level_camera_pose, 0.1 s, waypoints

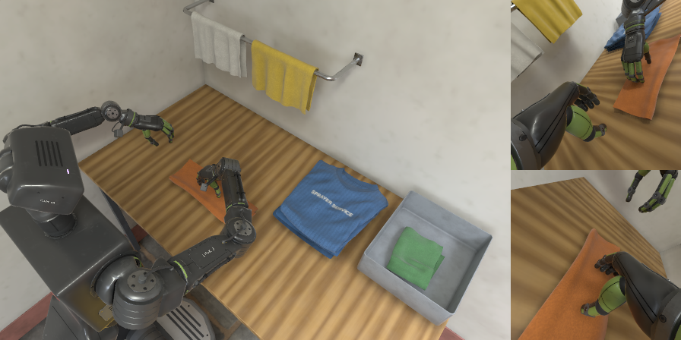R -182 1096 831, 0 100 1, -75 -1 66, 82, tips 15 -1 124, 21 95 126, 4 95 125, -13 95 122, -27 94 107. L -367 979 976, 24 97 4, -95 24 -18, 41, tips 14 -19 124, 21 -75 125, 4 -75 125, -13 -76 122, -28 -78 109. Base. Camera 1924, 0 76 65, 100 0 0
R455774458500600501425499566082t500500500i500500500m500500500r500500500l500500500 L408745494524597504405524482041t500500500i500500500m500500500r500500500l500500500 B500500500

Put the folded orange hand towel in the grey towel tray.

R455774458500600501426499567082l500501500 Lm500501500r500501500l500501500 B499501500
